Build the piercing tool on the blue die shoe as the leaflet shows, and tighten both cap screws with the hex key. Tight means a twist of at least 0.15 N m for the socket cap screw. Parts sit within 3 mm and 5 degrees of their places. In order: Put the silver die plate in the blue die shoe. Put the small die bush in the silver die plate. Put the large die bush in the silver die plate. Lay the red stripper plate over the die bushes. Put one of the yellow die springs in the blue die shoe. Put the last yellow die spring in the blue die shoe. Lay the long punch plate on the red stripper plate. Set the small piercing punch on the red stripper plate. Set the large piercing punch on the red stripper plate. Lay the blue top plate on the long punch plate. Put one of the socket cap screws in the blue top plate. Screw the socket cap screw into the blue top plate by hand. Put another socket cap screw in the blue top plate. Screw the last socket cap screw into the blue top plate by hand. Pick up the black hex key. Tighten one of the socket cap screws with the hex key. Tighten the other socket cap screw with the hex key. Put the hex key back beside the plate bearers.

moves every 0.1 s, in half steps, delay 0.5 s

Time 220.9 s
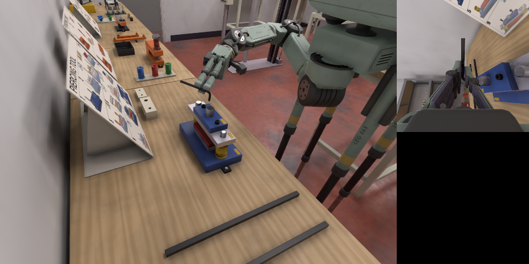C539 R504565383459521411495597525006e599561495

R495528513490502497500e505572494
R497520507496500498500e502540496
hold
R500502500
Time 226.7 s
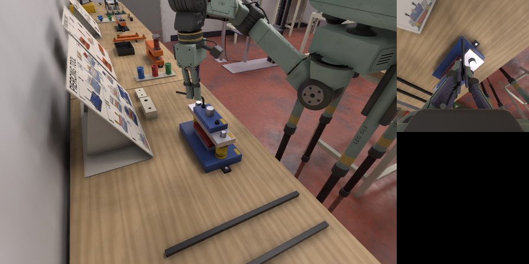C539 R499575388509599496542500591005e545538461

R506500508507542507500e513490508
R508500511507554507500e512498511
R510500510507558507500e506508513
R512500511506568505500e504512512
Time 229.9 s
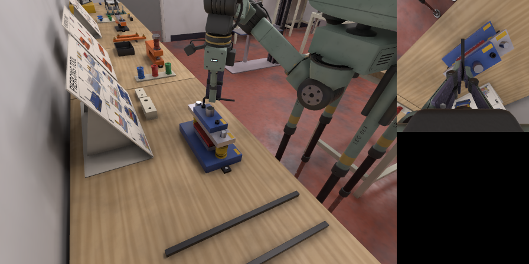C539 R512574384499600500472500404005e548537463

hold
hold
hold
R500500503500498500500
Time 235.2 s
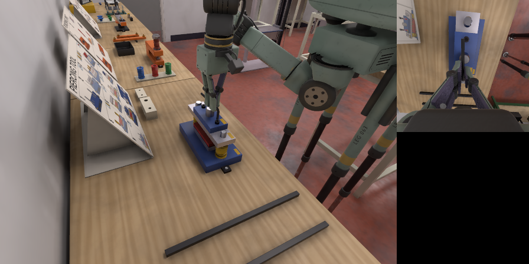C539 R511572371500600500587500549005e533544451

R500508500
R500500500
hold
hold
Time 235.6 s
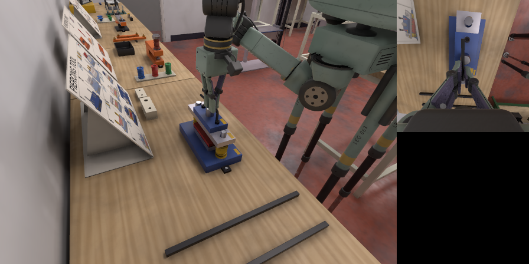C539 R511573371500600500587500549005e533545452

hold
hold
hold
hold
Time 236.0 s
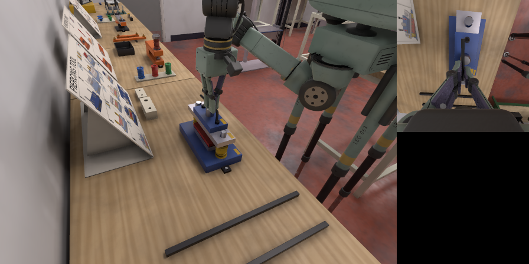C539 R511573371500600500587500549005e533545452

hold
R500502500
R500504500
R500506500
R500508500
R499510498
hold
R499500498
hold
R500500500500500500500
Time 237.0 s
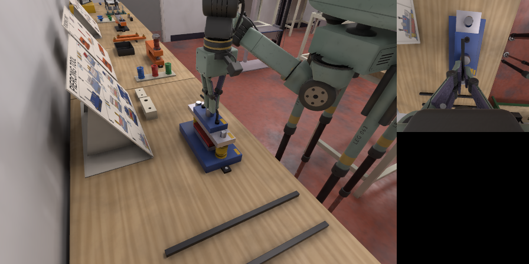C539 R511573371500600500587500549005e533545452

hold
hold
hold
R500498500
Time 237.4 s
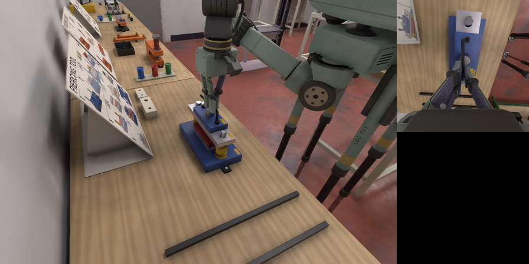C539 R511573371500600500587500549005e533545452

R503494500
R507492503
R512492506
R515492507
R512494506
R507498503502500499500
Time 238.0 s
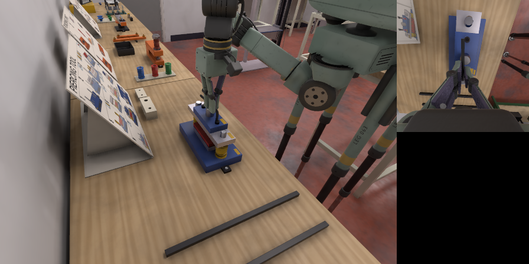C539 R511573371501600500587500549005e533545452

hold
hold
hold
R499500498
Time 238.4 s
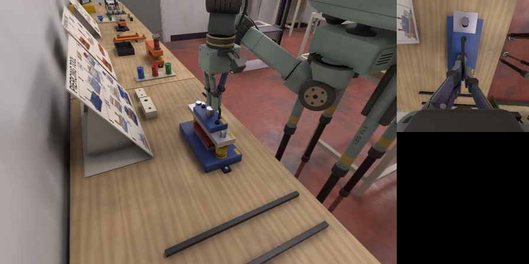C539 R513571372500600500587500549005e534544453

R496500498
R495500496
R492502496
R491502494
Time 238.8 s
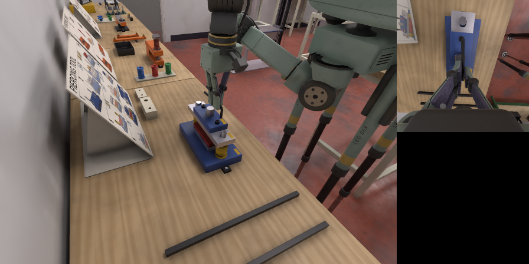C539 R514571372501600500587499549005e534544453

R489502495
R492500496
R495500496
R497502500
R498506501
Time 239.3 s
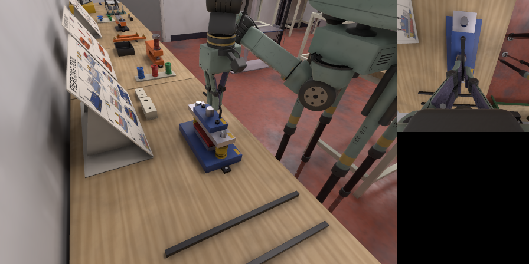C539 R512571371501600500587499549005e534544452

R500508500
R500510500
R500510500
R500508500
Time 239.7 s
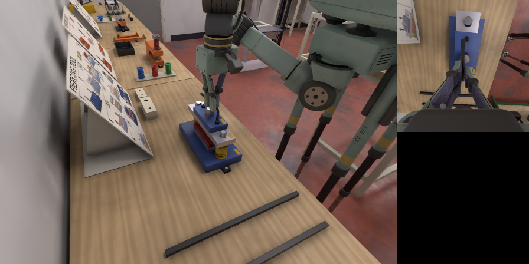C539 R511572371501600500587499549005e533544451

R500510500500500500500
R500500500
hold
hold
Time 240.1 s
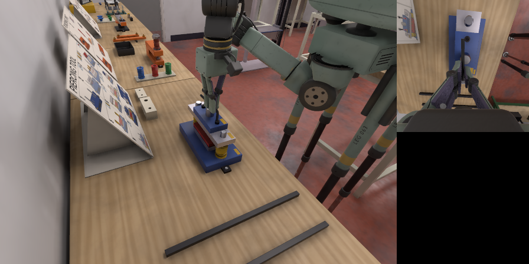C539 R511573371501600500587499549005e533545452

hold
hold
hold
hold
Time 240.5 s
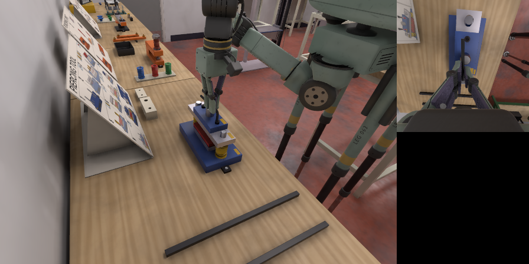C539 R511573371501600500587499549005e533545452

R500502500
R500504500
R500506500
R500508500
R500510500
R500500500500500500500
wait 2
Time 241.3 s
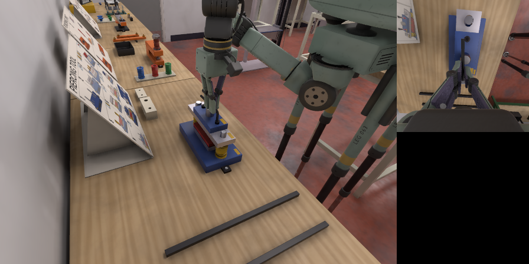C539 R511573371501600499587500549005e533545452

hold
hold
hold
hold
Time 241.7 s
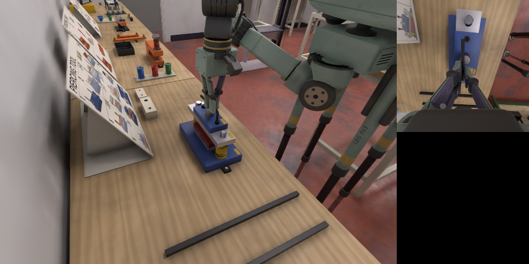C539 R511573371501600499587500549005e533546452

R500498500
R501494502
R505492504503500500500
R512490506
R513492508
R512496506
R507498503
R503500500
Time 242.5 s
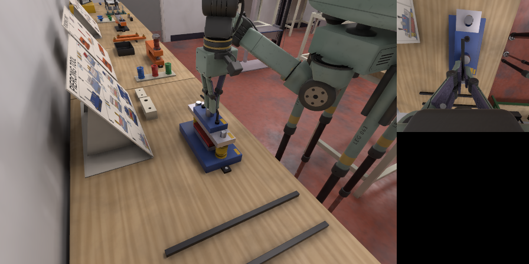C539 R511572371501600499587500549005e533545452

hold
hold
hold
R496500498
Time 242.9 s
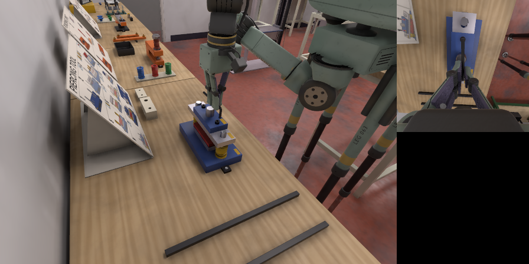C539 R514571372500600500587499549005e534544453

R495500496
R492502496
R491502494500502500500
R491502494
R494500495
R496500498
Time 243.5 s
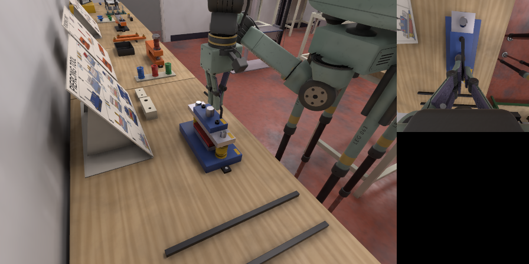C539 R513571372501600500587499549005e534544452

R497502500
R500506500
R500510500
R500510500
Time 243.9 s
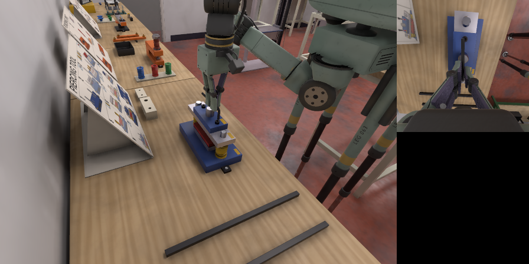C539 R511572371501600501588499548005e533544451

R500510500
R500508500
R500500500
hold
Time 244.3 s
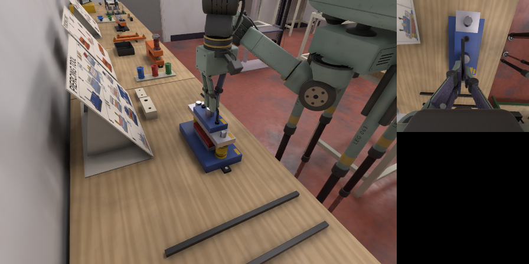C539 R511572371501600501588499548005e533545451

hold
hold
hold
hold
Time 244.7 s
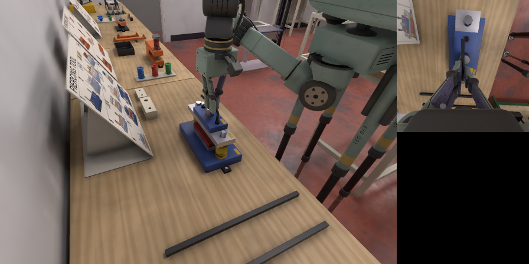C539 R511573371501600500588500548005e533545452

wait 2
R500502500
R500504500
R500506500
R500508500
R500510500
R500500500500500500500
hold
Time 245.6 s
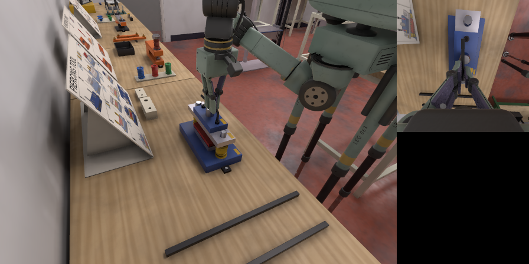C539 R511573371501600500588499548005e533545451

hold
R500500500
hold
hold
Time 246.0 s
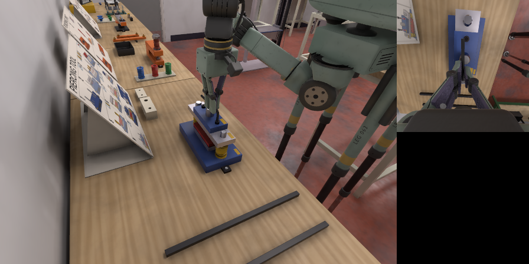C539 R511573371501600500588500548005e533545452

R500498500
R501494502
R505492504
R510490507
R513492508
R511494505502498499500
R507498503
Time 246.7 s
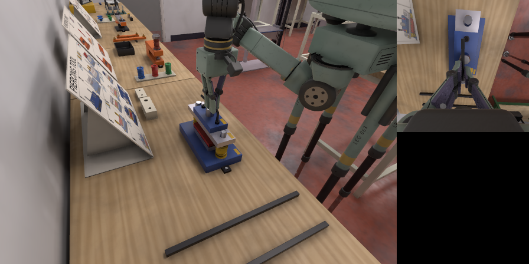C539 R511573371501600500588499548005e533545452

hold
hold
hold
R499500498
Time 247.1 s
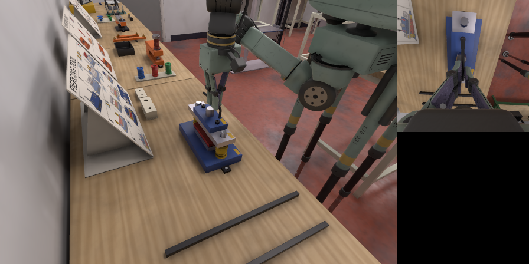C539 R513571372501600500588499548005e534544453

R496502498
R493502497
R490502497
R492502496498502501500
R492502496
